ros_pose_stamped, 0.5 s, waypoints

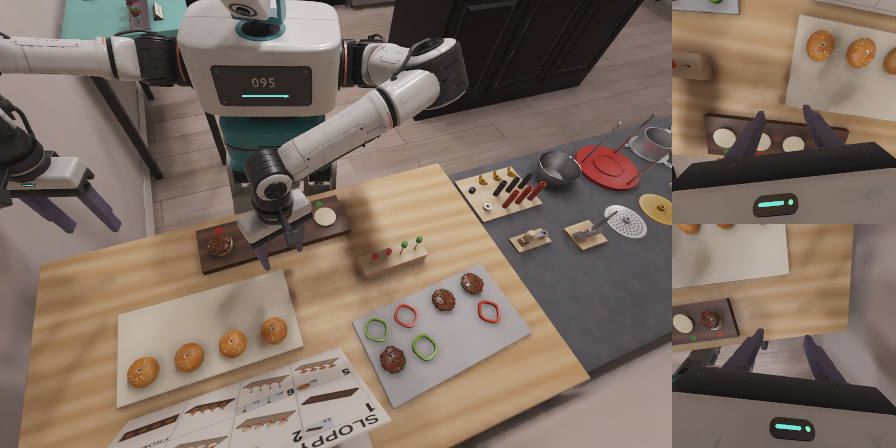R 400 -340 175, 0 0 -100, 0 -100 0, 74. L 440 26 97, 1 -1 -100, 53 -85 1, 70. Base. Camera 774 89 736, -54 8 -84, 7 100 5
right_pose: {position: {x: 0.3995, y: -0.3400, z: 0.1748}, orientation: {x: -1.000, y: 0.001, z: 0.002, w: 0.002}}
right_gripper: {position: 0.0744}
left_pose: {position: {x: 0.4398, y: 0.0263, z: 0.0973}, orientation: {x: 0.961, y: 0.275, z: 0.002, w: 0.005}}
left_gripper: {position: 0.0705}
base: {forward: 0.0000, left: 0.0000, turn_left: 0.000}

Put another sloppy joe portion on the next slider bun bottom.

right_pose: {position: {x: 0.3996, y: -0.3403, z: 0.1747}, orientation: {x: -1.000, y: 0.001, z: 0.002, w: 0.001}}
left_pose: {position: {x: 0.5602, y: 0.1840, z: 0.0927}, orientation: {x: 0.920, y: 0.391, z: 0.003, w: -0.001}}
